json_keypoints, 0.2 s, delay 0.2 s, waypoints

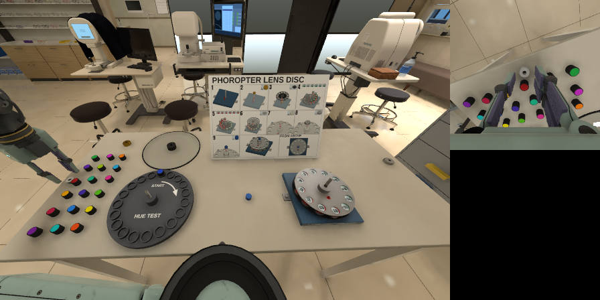R 554 516 45, 0 0 -100, 94 -35 0, 36. Base. Camera 238 -2 434, 72 -2 -69, -3 -100 0
{"arm": {"points": [554.4, 516.1, 165.2, 527.7, 525.9, 45.3, 580.6, 506.4, 45.2]}, "base": [0.0, 0.0, 0.000]}

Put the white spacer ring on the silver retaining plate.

{"arm": {"points": [555.4, 517.0, 161.0, 528.8, 527.1, 41.1, 581.7, 507.5, 40.9]}, "base": [0.0, 0.2, 0.000]}
